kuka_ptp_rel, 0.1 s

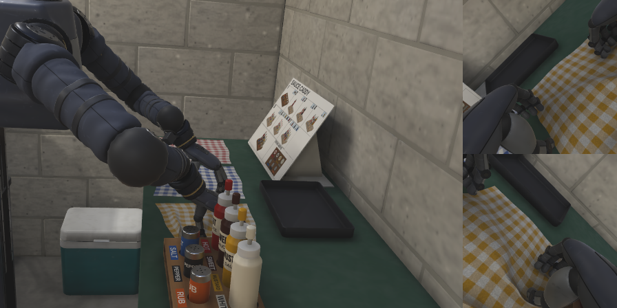R joints 64 48 -105 119 15 -62 87, 454 -143 16, 3 0 -100, 98 17 3, 33, tips 15 22 124, 21 69 125, 4 72 125, -12 69 122, -28 72 109. L joints 39 34 -73 118 14 -76 65, 448 52 40, 2 -4 -100, -97 23 -3, 47, tips 15 -16 124, 21 -78 125, 4 -78 125, -13 -79 122, -27 -81 109. Torso joints 789. Base. Camera 300 -1231 605, 15 93 -33, 99 -13 9

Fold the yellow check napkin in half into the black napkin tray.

R: PTP_REL {A1 -0.02, A2 0.02, A3 0.00, A4 0.12, A5 -0.08, A6 -0.11, A7 0.05}
R: GRIP(4.6)
R: SET_thumb({thumb_x 1.0, thumb_y 3.7, thumb_z -1.9})
R: SET_index({index_x 0.0, index_y -2.4, index_z -1.1})
R: SET_middle({middle_x 0.0, middle_y -1.7, middle_z -0.8})
L: PTP_REL {A1 -0.04, A2 0.05, A3 -0.01, A4 0.13, A5 -0.07, A6 -0.05, A7 0.04}
L: GRIP(48.0)
